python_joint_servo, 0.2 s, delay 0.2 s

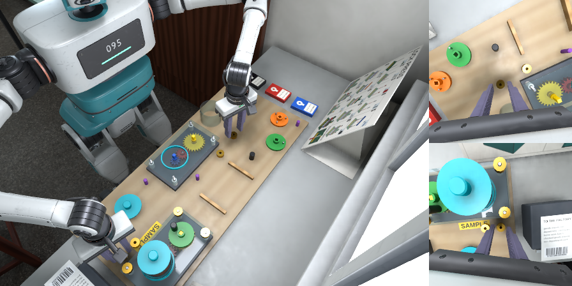R joints 91 58 -99 96 -90 82 -132, 477 -328 50, 0 0 -100, -18 -98 0, 33. L joints 102 44 -113 109 -86 73 50, 433 196 51, 0 0 -100, -22 -98 0, 40. Torso joints 308. Base. Camera 820 -324 909, -38 42 -82, 73 68 0
right.servo_j([1.586, 1.018, -1.726, 1.677, -1.576, 1.427, -2.307])
right.gripper.move(0.033)
left.servo_j([1.786, 0.760, -1.980, 1.895, -1.502, 1.279, 0.870])
left.gripper.move(0.040)
torso.move(0.308)
base.move(0.000, 0.000, 0.000)

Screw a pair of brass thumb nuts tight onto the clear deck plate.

right.servo_j([1.579, 1.016, -1.728, 1.674, -1.583, 1.418, -2.220])
left.servo_j([1.774, 0.758, -1.985, 1.891, -1.513, 1.268, 0.937])
